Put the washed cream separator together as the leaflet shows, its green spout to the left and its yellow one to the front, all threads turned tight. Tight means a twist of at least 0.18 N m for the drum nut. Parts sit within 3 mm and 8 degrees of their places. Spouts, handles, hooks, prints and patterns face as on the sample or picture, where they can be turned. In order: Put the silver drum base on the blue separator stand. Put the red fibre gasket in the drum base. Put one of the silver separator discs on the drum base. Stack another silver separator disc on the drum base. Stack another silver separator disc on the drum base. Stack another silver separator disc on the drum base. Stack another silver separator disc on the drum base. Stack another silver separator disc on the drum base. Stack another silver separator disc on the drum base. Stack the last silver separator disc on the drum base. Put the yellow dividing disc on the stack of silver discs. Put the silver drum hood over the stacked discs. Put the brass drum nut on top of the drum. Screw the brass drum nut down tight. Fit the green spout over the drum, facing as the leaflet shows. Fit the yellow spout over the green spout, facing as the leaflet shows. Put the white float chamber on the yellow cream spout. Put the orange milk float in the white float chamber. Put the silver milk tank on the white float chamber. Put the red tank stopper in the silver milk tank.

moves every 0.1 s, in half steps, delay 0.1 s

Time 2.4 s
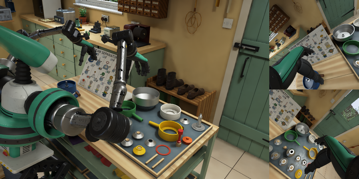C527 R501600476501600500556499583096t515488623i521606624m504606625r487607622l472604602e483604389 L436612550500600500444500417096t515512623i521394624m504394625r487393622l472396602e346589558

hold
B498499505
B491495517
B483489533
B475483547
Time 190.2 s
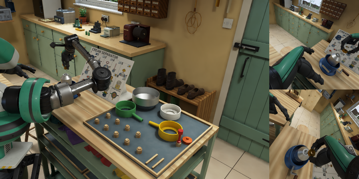C527 R397635585500600500449500586023t515526624i523565626m506562625r490543556l478542551e460619506 L344644567580558511514500401096t515512623i523394624m506394625r490460566l479461560e243657500

L510498494 B502503503
L508498496
L504500498500502500500
hold
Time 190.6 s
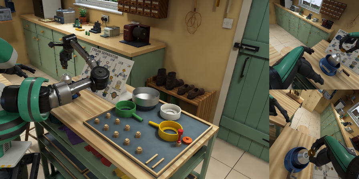C527 R394635586500600500449500586023t515526624i523565626m506562625r490543556l478542551e458619507 L344644567580558512515500401096t515512623i523394624m506394625r490460566l479461560e242658501

hold
hold
hold
Le518526499
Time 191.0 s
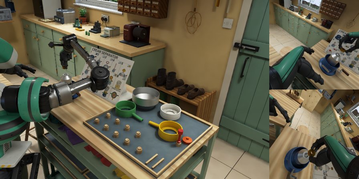C527 R394635586500600500449500586023t515526624i523565626m506562625r490543556l478542551e458619507 L344645567580558511514500401096t515512623i523394624m506394625r490460566l479461560e242658501

Le540556497
L502500498e556570496
Le564570494
Le572566492
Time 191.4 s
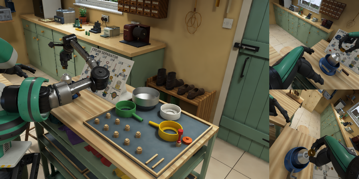C527 R394635586500600500449500586023t515526624i523565626m506562625r490543556l478542551e458619507 L344644567580558511514500401096t515512623i523394624m506394625r490460566l479461560e253671500

L500498500e578562490
Le584556491
Le588550489
Le592542487
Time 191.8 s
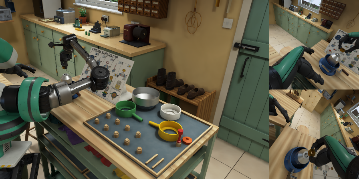C527 R394635586500600500449500586023t515526624i523565626m506562625r490543556l478542551e458619507 L344644567581558511514500401096t515512623i523394624m506394625r490460566l479461560e266680499

Le595534485
Le597526483
Le597518483
Le568510488
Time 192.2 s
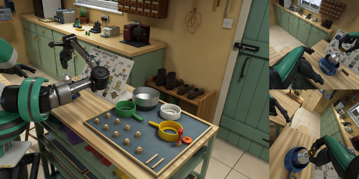C527 R394635586500600500449500586023t515526624i523565626m506562625r490543556l478542551e458619507 L344644567581558511514500401096t515512623i523394624m506394625r490460566l479461560e286688495

hold
hold
hold
R502512498 L520502509502500498500t500495501i500506501m500505500e492498502
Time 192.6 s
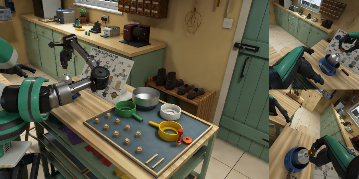C527 R394635586500600500449500586023t515526624i523565626m506562625r490543556l478542551e458619507 L344645567580558511514500401096t515512623i523394624m506394625r490460566l479461560e295689494

R504524498 L539504519502500494500e484496508
R506526500 L551506524500500492500t500496501m500505500e476492513
R502520500 L555508526500500492500t500495501i500502500m500501500l500500499e469488519
L555508528502500492500t500498500i501500500m500502500e469486521
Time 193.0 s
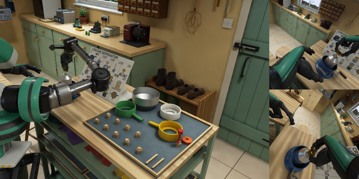C527 R395639586500600500449500586023t515526624i523565626m506562625r490543556l478542551e459620506 L353646571583555511514500401092t515507624i523401625m506399625r490460566l479461560e292688495

R500502498 L555510526502500492500e473484523
L555508526502500492500e477480527
L557508528500500492500e481476529
Rt500509498i499493498 L557508528500500492500e485474530
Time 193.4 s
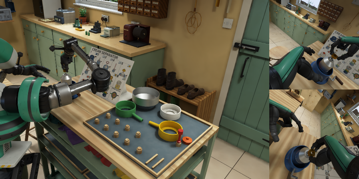C527 R395640586500600500449500586023t515526624i523565626m506562625r490543556l478542551e460621506 L365648577585551512513500401090t515505624i524400625m506400625r490460566l478461560e286685501

L553508526502500492500e489472530
L543506519502498492500e489476526
L532504515e491478520
L516502508500500498500e496486512
